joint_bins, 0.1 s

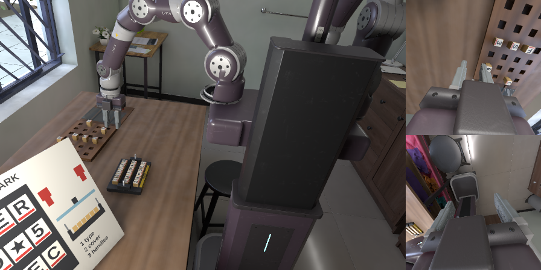R joints -5 -4 20 130 0 34 5, 307 -167 279, 0 0 -100, 0 -100 0, 94. L joints 73 37 47 68 -6 30 109, 169 587 72, -5 0 -100, 5 100 -1, 32. Torso joints 783. Base. Camera -739 223 661, 84 1 -54, 8 -99 10

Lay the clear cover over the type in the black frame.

128 128 128 128 128 128 128 255 124 140 119 115 138 136 124 88 128 128 128 128
